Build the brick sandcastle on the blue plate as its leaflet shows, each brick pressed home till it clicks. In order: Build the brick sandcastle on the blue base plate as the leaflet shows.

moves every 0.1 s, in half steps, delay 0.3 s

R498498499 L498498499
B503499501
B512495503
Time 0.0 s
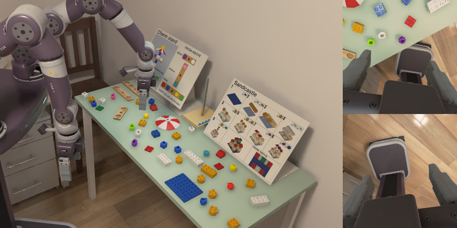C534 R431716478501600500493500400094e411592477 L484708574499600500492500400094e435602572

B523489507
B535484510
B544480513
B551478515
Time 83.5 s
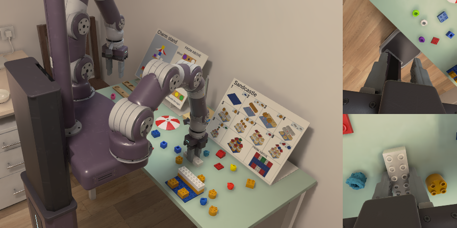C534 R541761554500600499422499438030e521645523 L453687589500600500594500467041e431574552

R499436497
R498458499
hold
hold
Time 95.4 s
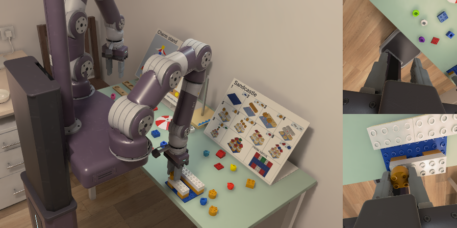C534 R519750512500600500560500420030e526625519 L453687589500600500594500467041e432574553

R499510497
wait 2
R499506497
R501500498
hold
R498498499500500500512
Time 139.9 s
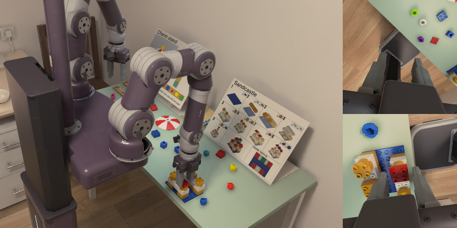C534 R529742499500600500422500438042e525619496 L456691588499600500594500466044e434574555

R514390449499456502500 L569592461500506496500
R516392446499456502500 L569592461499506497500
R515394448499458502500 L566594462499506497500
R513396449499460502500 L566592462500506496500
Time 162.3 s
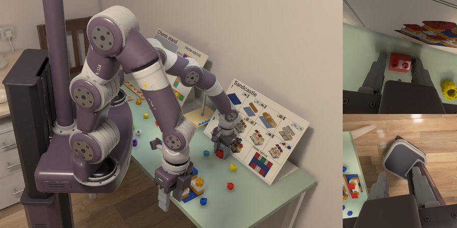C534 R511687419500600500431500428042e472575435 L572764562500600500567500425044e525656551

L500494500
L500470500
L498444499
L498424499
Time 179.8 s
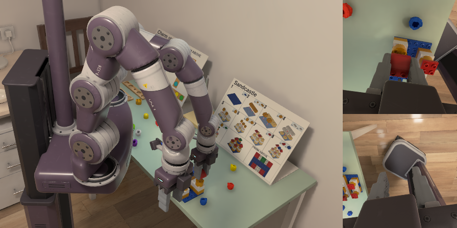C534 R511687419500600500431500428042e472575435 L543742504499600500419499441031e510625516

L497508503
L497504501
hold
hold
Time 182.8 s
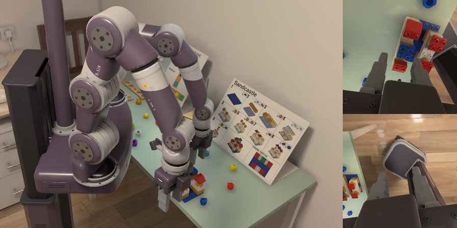C534 R511687419500600500431500428042e472575435 L537733519499600500427499431042e504615524

L448510617502480501500
L448508619502480501500
L446510618504480502500
L446510618504480502500
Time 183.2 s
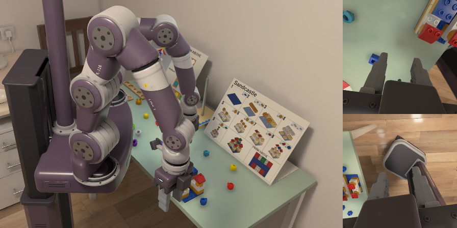C534 R511687419500600500431500428042e472574434 L527735543499600499438499421042e500613539

L447510616504480502500
L447510616504478502500
L447510616504478502500
L447508616504480502500
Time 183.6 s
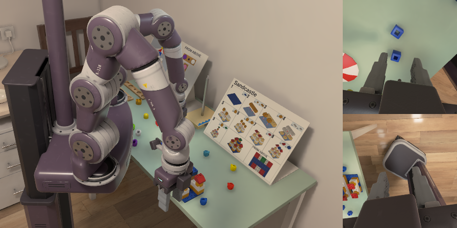C534 R511687419500600500431500428042e472574434 L516737568499600499450499413042e495614555

L448508619504480500500
L447510616502480501500
L447510614502480501500
L447508616504480502500
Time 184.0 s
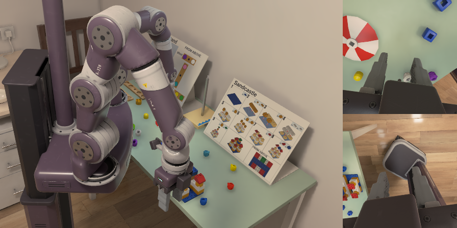C534 R511687419500600500431500428042e472574434 L506739593500600499464499407042e489617571

L447508616504480502500
Re500498500 L447508614504480502500e463542551
Re500498500 L447508614504480502500e464548550
L447508614502480501500
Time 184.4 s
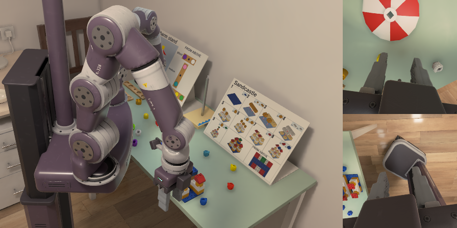C534 R511686419500600500431500428042e472574434 L495741617500600499478499402042e480623585

L448510613502480501500
L450514609502480501500
L454518600504480502500
L467530571504484500500
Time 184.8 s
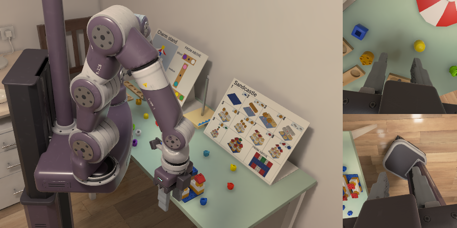C534 R511686419500600500431500428042e472574434 L485744642500600499492499400042e473633597

L479538541503488499500
L490526517502492501500
hold
L500500500
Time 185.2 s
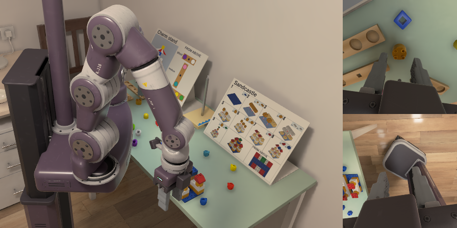C534 R511686420500600500431500428042e472574434 L477749660500600499505499400042e467648606

hold
hold
hold
hold
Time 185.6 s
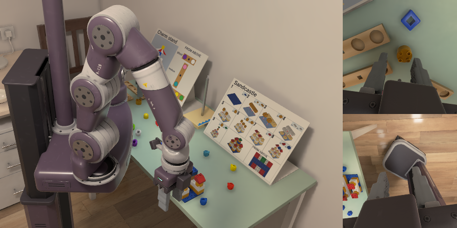C534 R511686419500600500431500428042e472574434 L476752662500600499507499400042e466653608

L499496497
L500496496
hold
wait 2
L494504489501482498500
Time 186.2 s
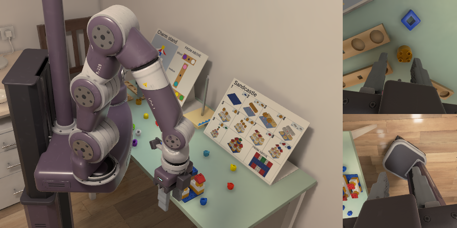C534 R511686419500600500431500428042e472574434 L476752662500600499507499400042e467652608

L492510479501468498500
L494516484500476500500
L498520495
L499530497
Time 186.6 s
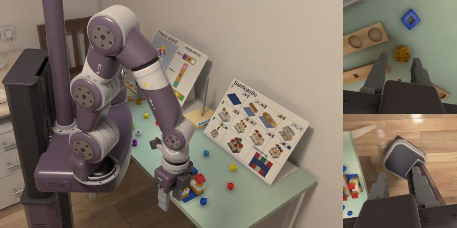C534 R511686420500600500431500428042e472574434 L476752661500600500513500401042e466652607

L501538498
L499532497
L499520497502500501460
L499510497502500501460
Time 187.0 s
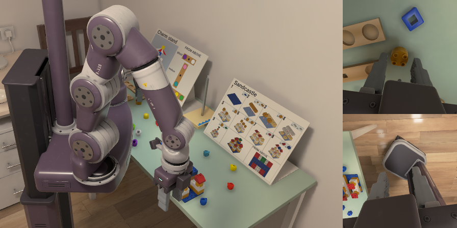C534 R511686419500600500431500428042e472574434 L475758659500600499523499403042e466655607

L501502498501500498467
hold
L498496499500500500500
L498474499
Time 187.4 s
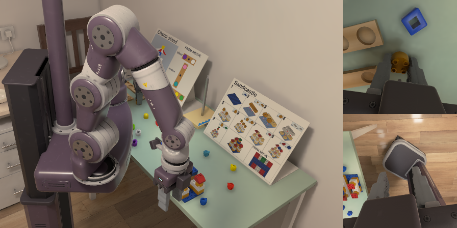C534 R511686419500600500431500428042e472574434 L475762659500600500523500403030e466660607

L501448498
L501428498
L499428497
L499452497
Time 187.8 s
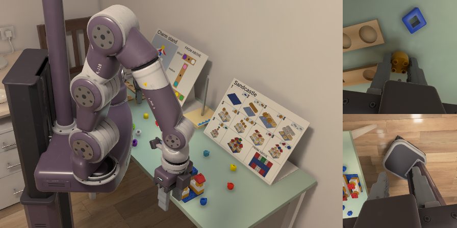C534 R511686420500600500431500428042e472574434 L475759659500600500523500403030e466658607

L499482497
hold
hold
L512486468500498500500
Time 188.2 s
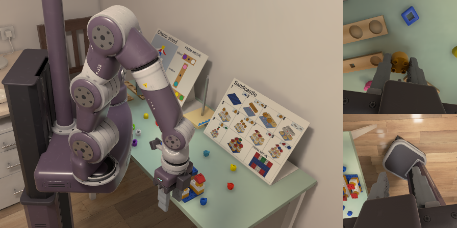C534 R511687419500600500431500428042e472574434 L475748659500600500523500403030e466646606

L527474436500494500500
L537474409500492500500
L545480393498492499500
L548486386498492499500
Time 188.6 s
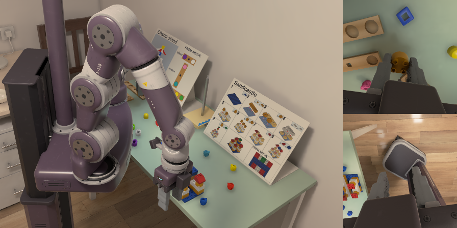C534 R511686420500600500431500428042e472574434 L476747657500600500524500403030e467644605

L549488384498492499500e531456442
L547488383498492499500
L547486383498492499500
L548486381496490498500
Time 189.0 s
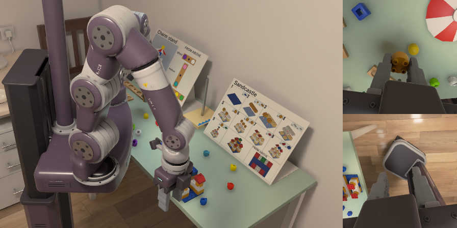C534 R511687419500600500431500428042e472574434 L485743636500600501530501404030e473630595

L548488381496490498500
L547488383498492499500
L549488384498492499500
L549488384496492498500
